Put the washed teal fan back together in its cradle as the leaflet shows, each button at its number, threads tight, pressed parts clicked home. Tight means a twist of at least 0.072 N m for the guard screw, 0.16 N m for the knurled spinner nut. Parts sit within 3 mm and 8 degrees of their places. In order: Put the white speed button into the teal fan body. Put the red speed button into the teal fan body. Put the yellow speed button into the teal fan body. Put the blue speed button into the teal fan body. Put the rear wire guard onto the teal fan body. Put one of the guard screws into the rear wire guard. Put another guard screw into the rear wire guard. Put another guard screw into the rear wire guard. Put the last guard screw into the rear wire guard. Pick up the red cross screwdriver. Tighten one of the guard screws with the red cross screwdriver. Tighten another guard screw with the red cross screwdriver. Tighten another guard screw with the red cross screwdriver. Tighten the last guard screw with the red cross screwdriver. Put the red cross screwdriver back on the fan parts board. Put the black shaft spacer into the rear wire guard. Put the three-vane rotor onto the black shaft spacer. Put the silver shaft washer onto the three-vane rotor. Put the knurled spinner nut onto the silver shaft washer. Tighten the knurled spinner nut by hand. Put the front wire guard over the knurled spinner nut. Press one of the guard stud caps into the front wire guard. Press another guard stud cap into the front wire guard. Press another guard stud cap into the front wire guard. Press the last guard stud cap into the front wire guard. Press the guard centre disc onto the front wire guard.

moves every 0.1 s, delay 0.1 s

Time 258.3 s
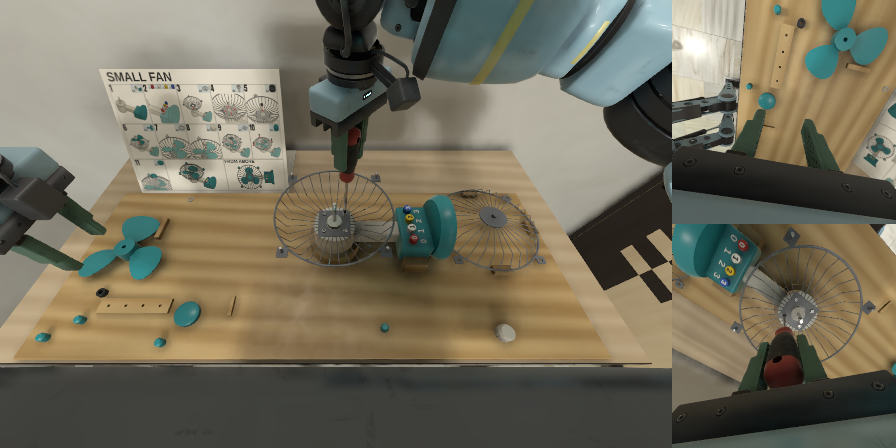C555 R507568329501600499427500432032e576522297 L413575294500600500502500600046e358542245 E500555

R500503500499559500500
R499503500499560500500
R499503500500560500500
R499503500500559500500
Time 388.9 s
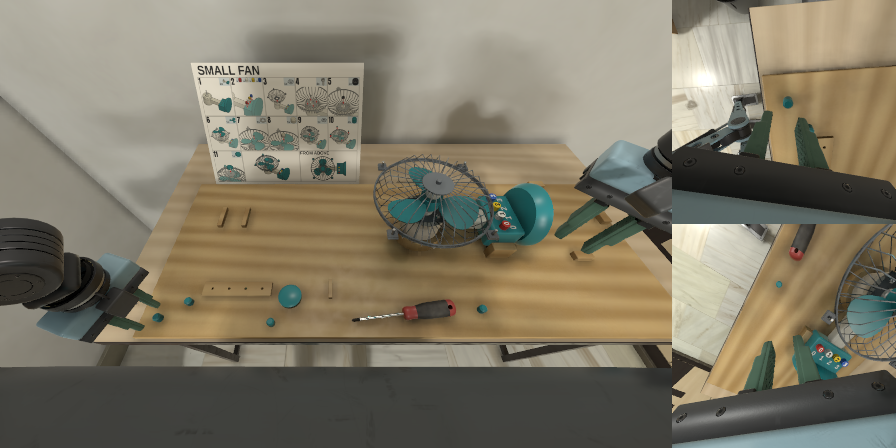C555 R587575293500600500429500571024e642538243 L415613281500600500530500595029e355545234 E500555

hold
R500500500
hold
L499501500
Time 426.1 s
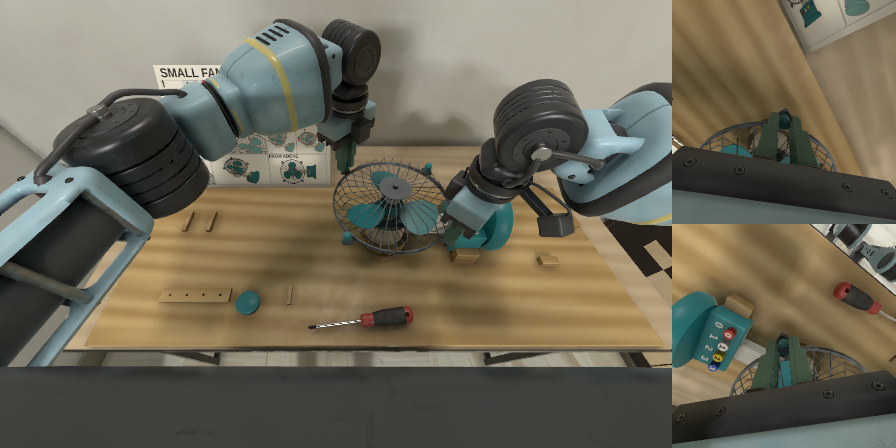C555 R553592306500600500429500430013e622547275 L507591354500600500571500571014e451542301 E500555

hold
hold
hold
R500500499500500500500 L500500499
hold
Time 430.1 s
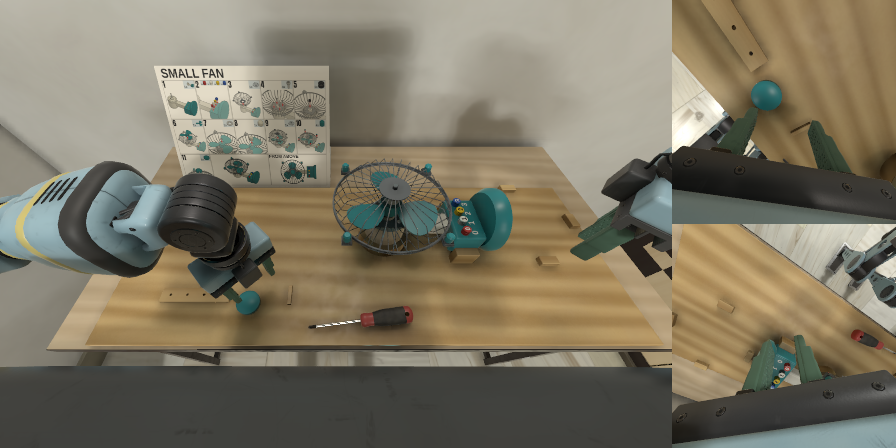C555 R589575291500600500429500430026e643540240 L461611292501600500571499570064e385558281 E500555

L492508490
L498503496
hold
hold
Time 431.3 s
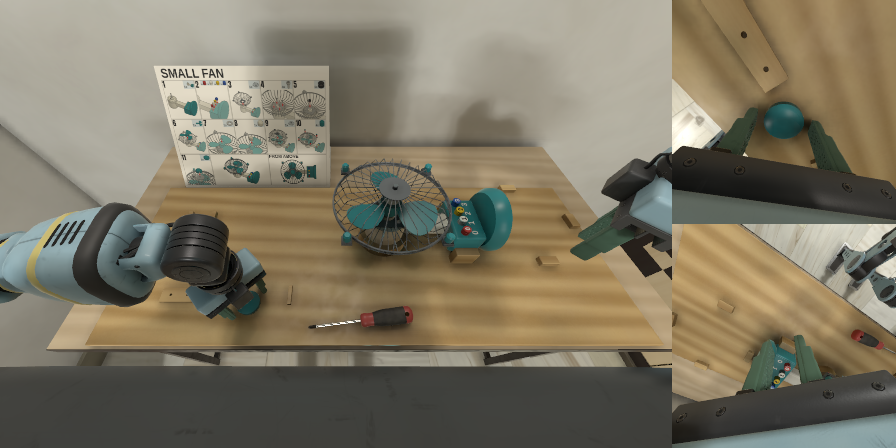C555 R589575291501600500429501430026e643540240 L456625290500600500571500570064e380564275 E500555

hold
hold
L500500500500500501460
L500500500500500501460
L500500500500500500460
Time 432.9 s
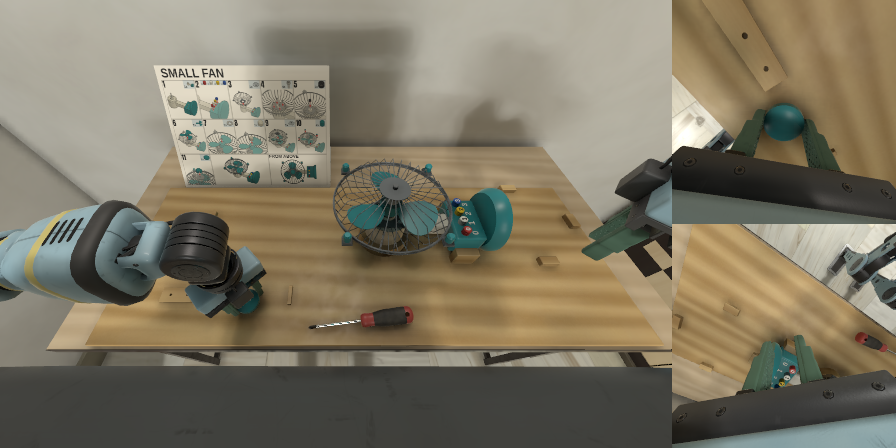C555 R593575291501600500428501430026e644539235 L456623290500600500571500570047e380563275 E500555

R514500501 L537464518e533486533
R505501500 L540461519e538484532
L540460519e541481530
R500500500 L541460519
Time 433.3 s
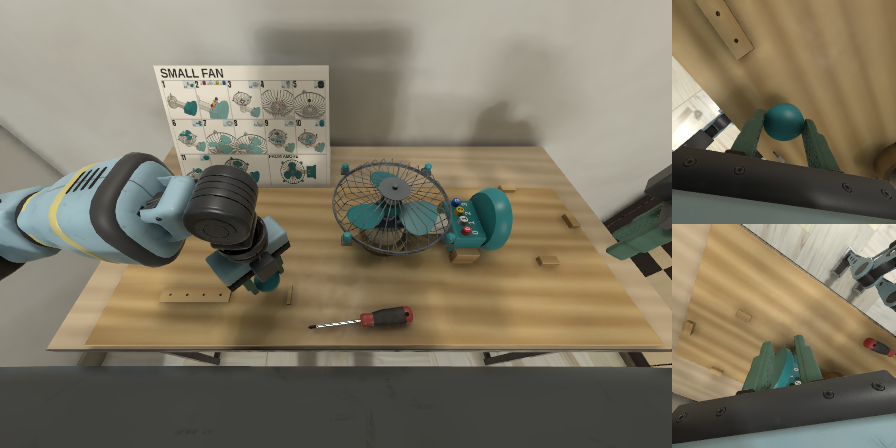C555 R602575291500600500429500430026e645539231 L470607296500600500571501570047e394558288 E500555

L541461519
L541461519e541470519
L542463520e542464516
L544466521e543469512
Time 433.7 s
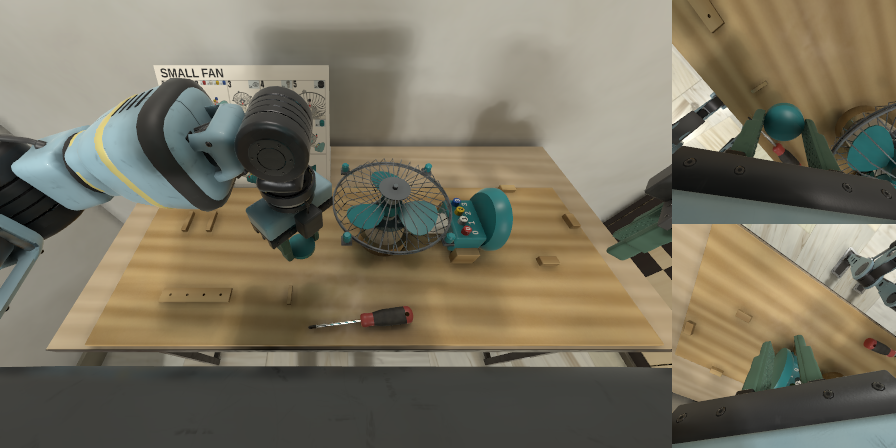C555 R602575291501600500429500430026e645539231 L486592303500600499571501570047e413547298 E500555

L548476523e550480509
L551484524e552487505
L552492524e556491502
L551494524e553492497
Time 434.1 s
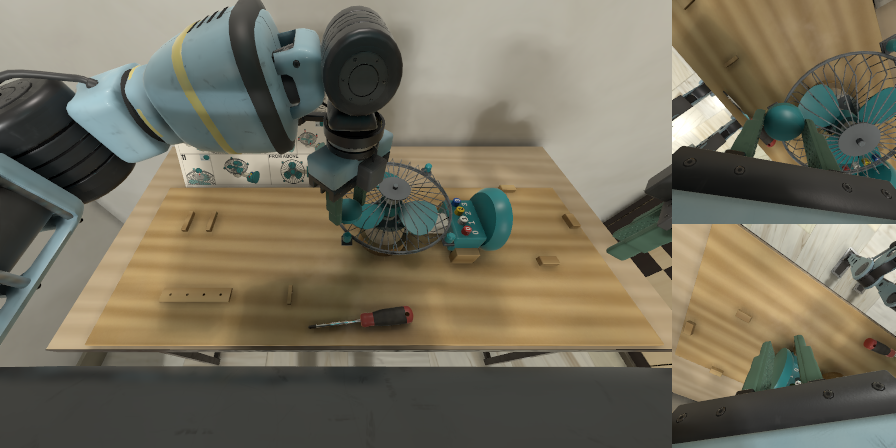C555 R602575291501600500429501430026e645539231 L506579313499600499571501570047e434537302 E500555

L545497522
L539497519
L530502515
L521502511
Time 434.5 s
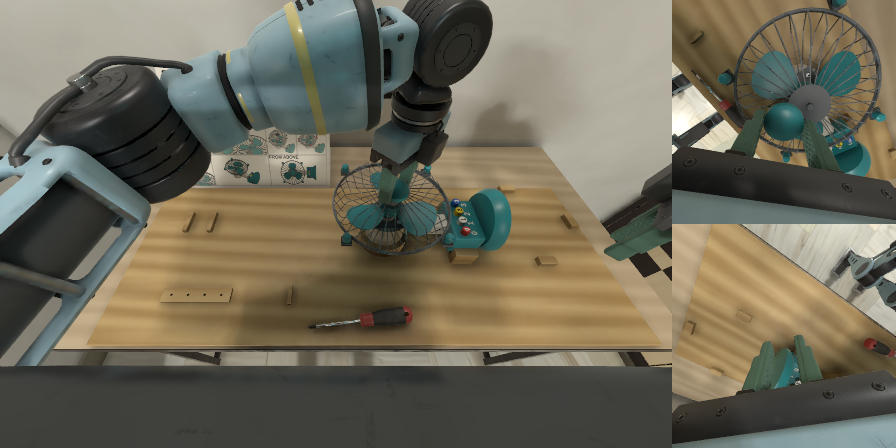C555 R602576291501600500428500430026e645539231 L527577322499600499571501570047e456534300 E500555

L511503506
hold
L500501501
hold
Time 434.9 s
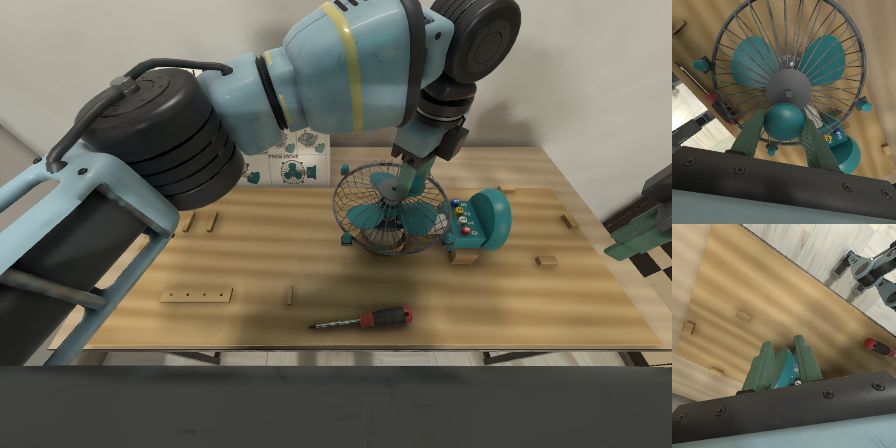C555 R602576291501600500429500430026e645539231 L535578325499600500571500570047e464534297 E500555

hold
L498501501
L496501503
L496502504
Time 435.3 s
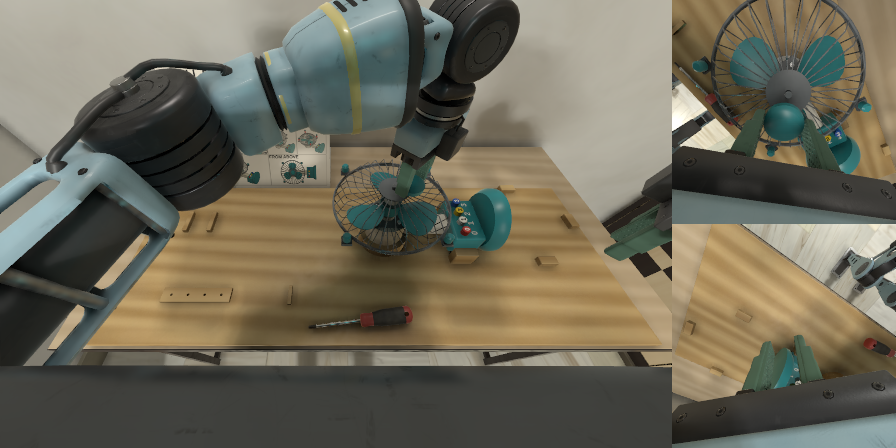C555 R602576291500600500429500430026e645539231 L534578326500600500571500570047e463534298 E500555

L496502504
L496502504
L496502504
L496502504
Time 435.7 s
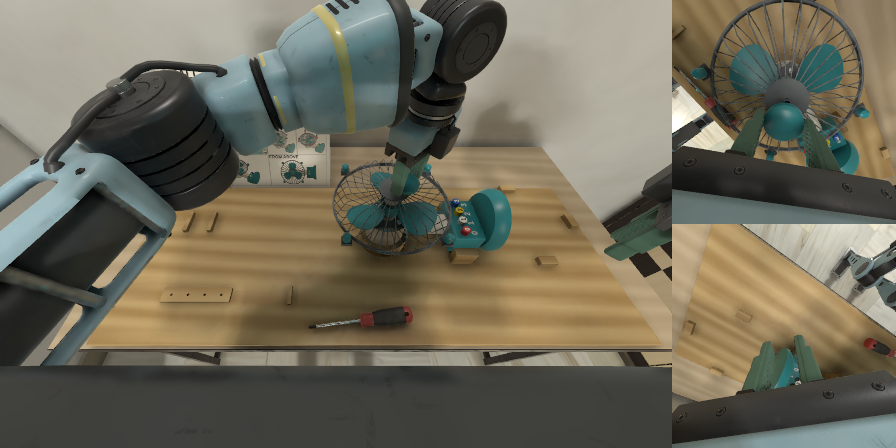C555 R602576291501600500429500430026e645539231 L533578327500600500571500570047e462535298 E500555

L496502504
L496502504
L496502504
L496502504
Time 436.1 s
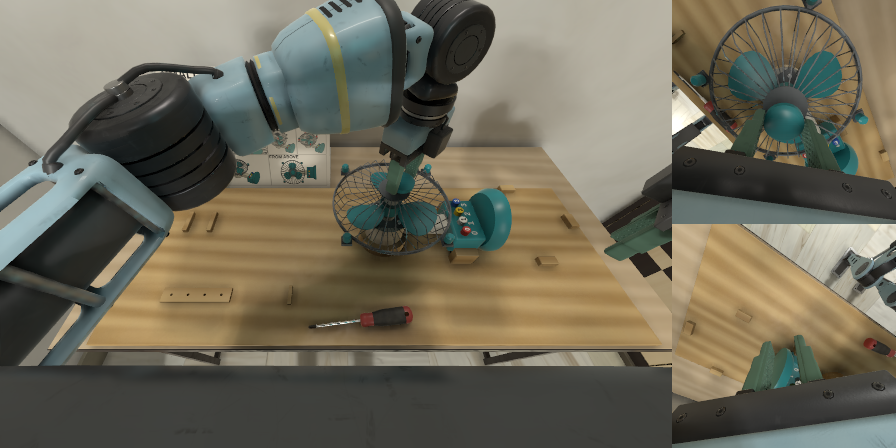C555 R602576291501600500428500430026e645539231 L531579329500600500571500570047e461535298 E500555

L497502503
L498503502
L499504501
L500505500
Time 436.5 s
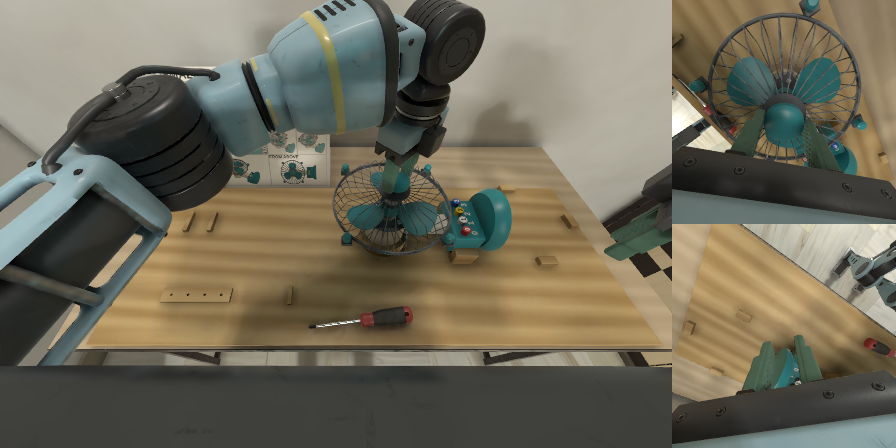C555 R602576291501600500428500430026e645539231 L530580331500600500571500571047e460536299 E500555

L500505500
L500506500
L500506500
L500506500
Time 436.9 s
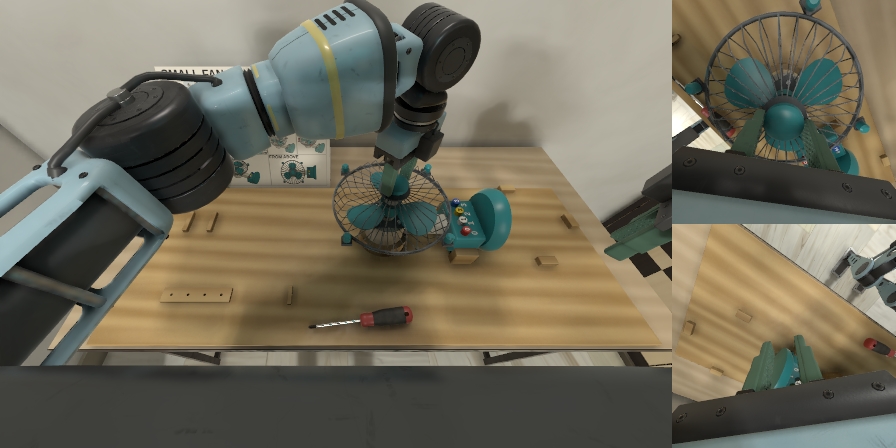C555 R602576291501600500429500430026e645539231 L530582331500600500571500570047e460537299 E500555

L500505500
L500500500
hold
hold
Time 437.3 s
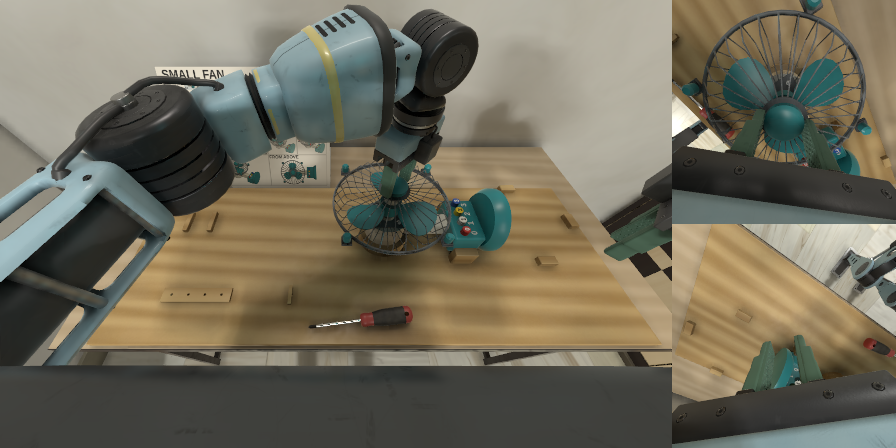C555 R602576291501600500429501430026e645539231 L529584331499600500571500570047e460538299 E500555

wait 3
L500502500
L500504500
L500506500
L500508500
L500510500
L500512500
L500514500
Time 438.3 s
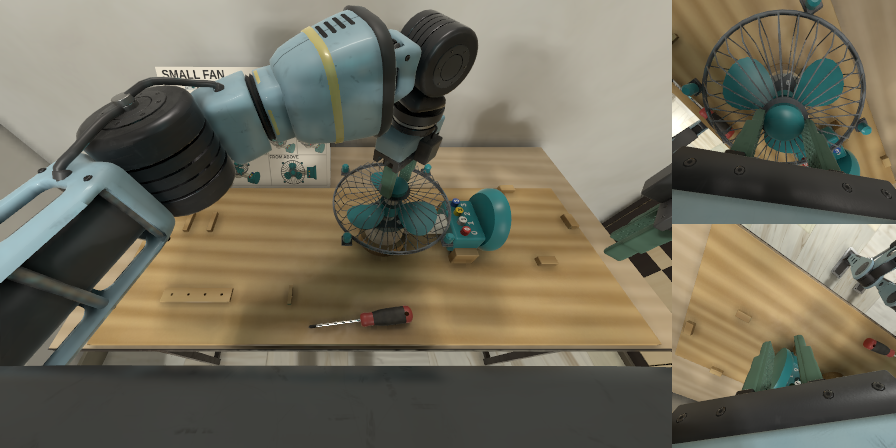C555 R602576291501600500429501430026e645539231 L530584331500600501571500570047e460538299 E500555

L500515500
L500515500
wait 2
L500509500
L500503500
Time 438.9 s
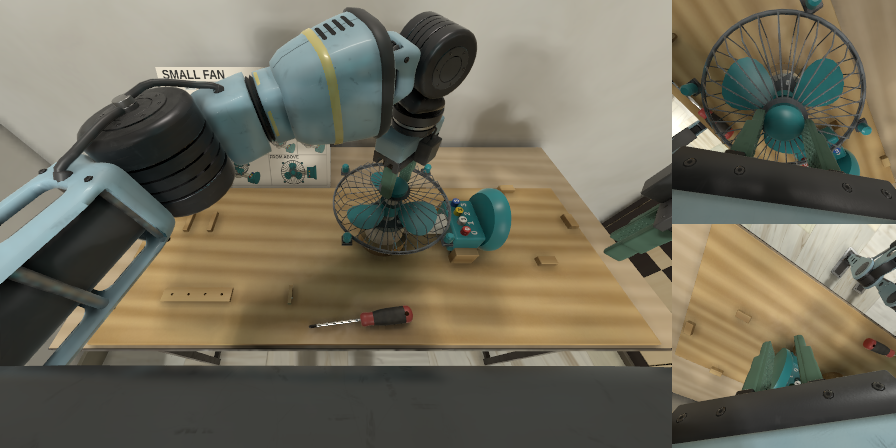C555 R602576291501600500429501430026e645539231 L530584331500600501571499571047e460539299 E500555

L500500500
L500497500
hold
hold
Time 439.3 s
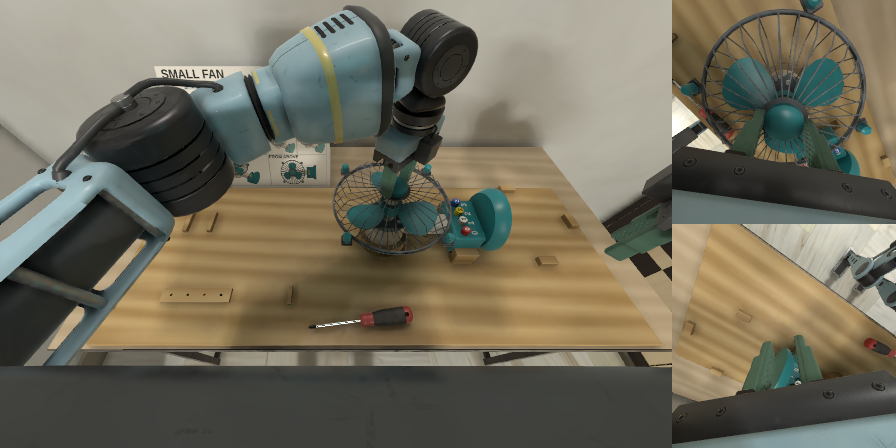C555 R602576291501600500428500430026e645539231 L530584331500600500571500570047e460538299 E500555

hold
L500500500500500500500
hold
hold
hold
L500500500
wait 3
L500500500500500500513
hold
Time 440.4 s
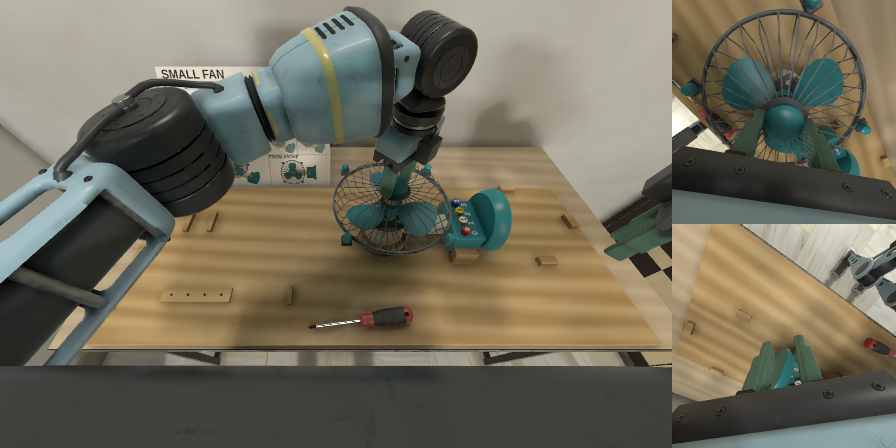C555 R602576291501600500429500430026e645539231 L530584331500600500571500571047e460538299 E500555

hold
hold
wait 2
L500489500
L496479499
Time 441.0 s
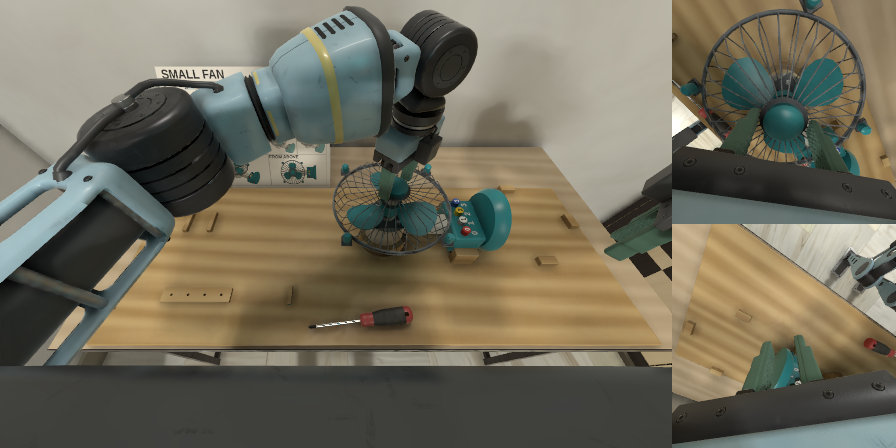C555 R602576291501600500429500430026e645539231 L530584331500600500571500571060e460538299 E500555

L479480493
L460488487
L446494483e440498508
L440498481e434493503
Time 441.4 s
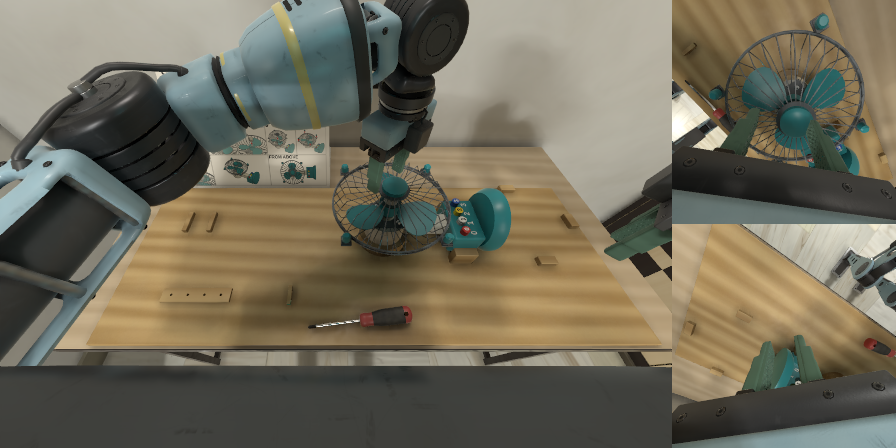C555 R602576291500600500429500430026e645539231 L524577329500600501571499571060e450536301 E500555

L439500479e433495497
L439501479e436502492
L439501479e438504487
L439501480e442505483
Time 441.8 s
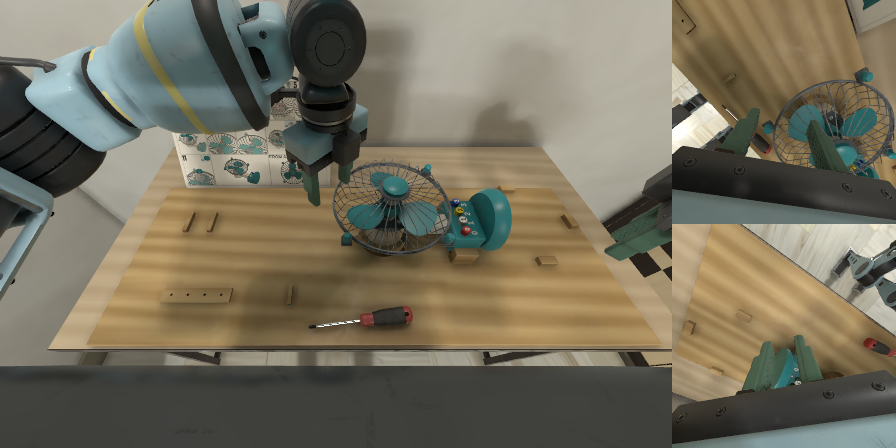C555 R602576291500600500428500430026e645539231 L499576321501600501571499570060e422535301 E500555

L439501479e443504478
L439501479e442503472
L439500480
L439500480
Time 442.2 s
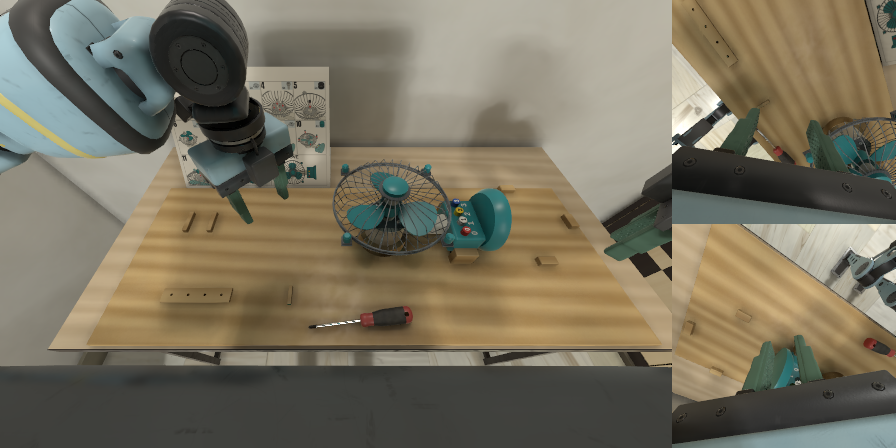C555 R602576291500600500429500430026e645539231 L470576312501600501571499571060e396537292 E500555

L439501479
L439501479
L440500480
L443500481e464499447
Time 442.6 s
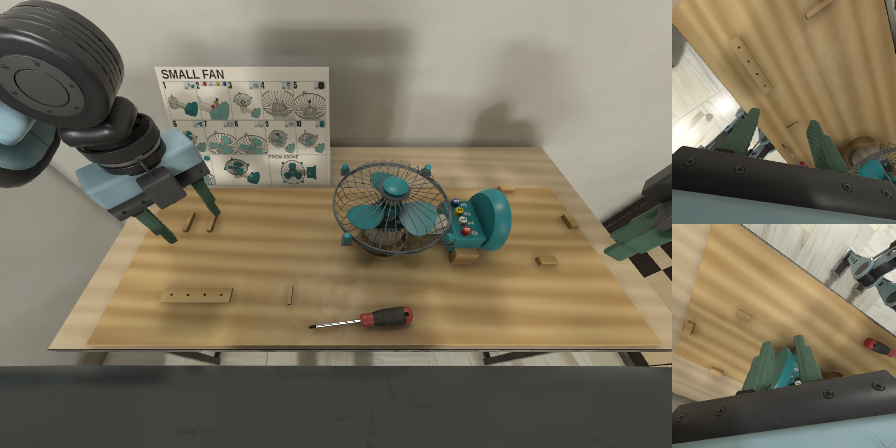C555 R602576291500600500429500430026e645539231 L447576305501600501571499571060e374539273 E500555

L448500483e470497448
L455500485
L463500488
L472500491
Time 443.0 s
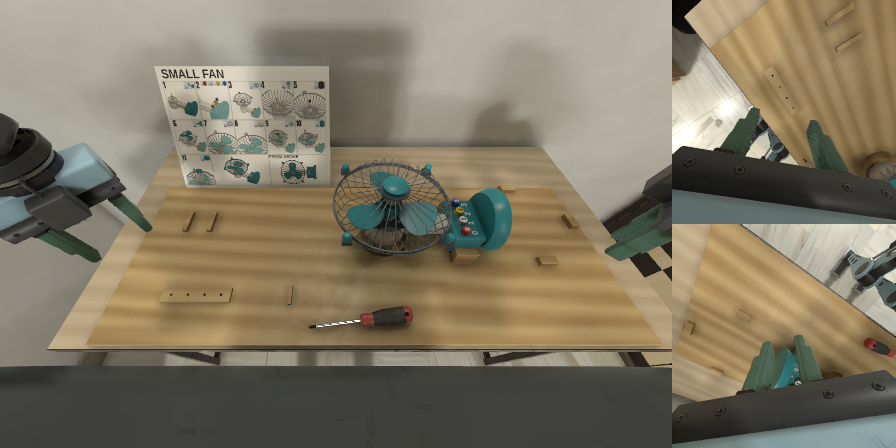C555 R602576291500600500429500430026e645539231 L421576297501600501571499571060e360538251 E500555

L485500495
hold
hold
hold
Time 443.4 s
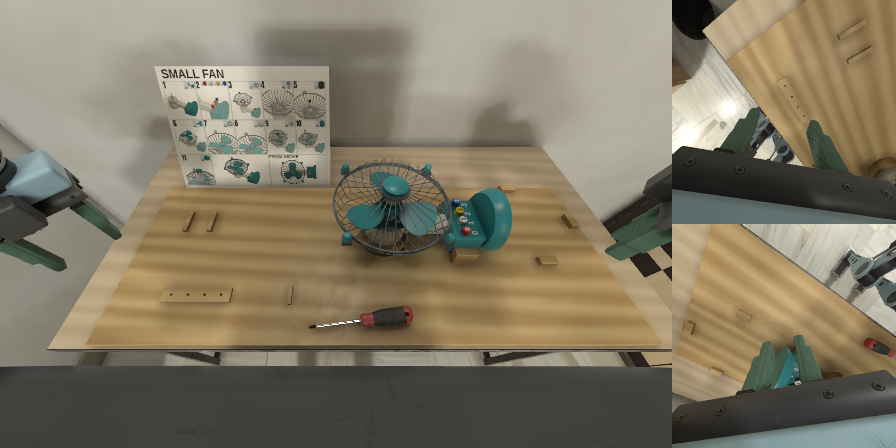C555 R602575291500600500428501430026e645539231 L413576294500600500571499570060e357538243 E500555

L500500500
hold
hold
hold
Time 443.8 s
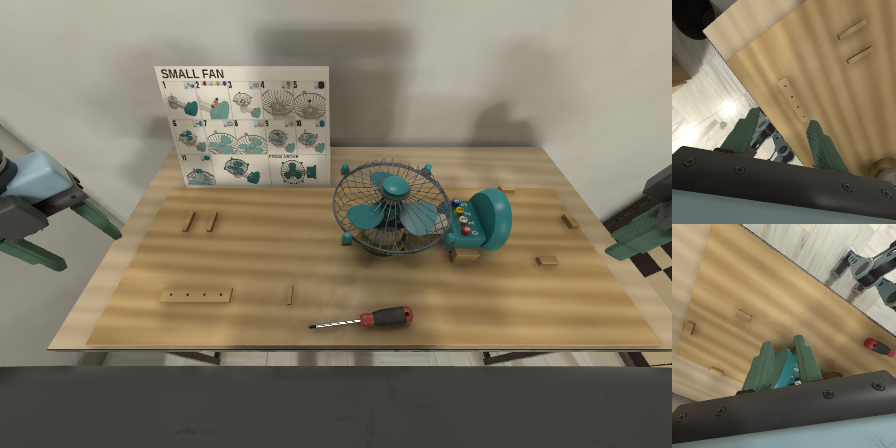C555 R602576291501600500429500430026e645539231 L413576294500600500571500570060e357538243 E500555

hold
hold
hold
hold
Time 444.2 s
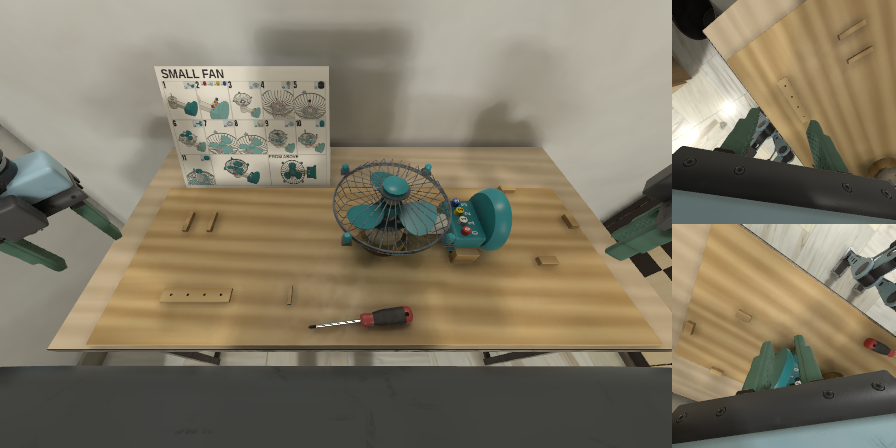C555 R602576291501600500429500430026e645539231 L413576294500600500571500571060e357538243 E500555

done
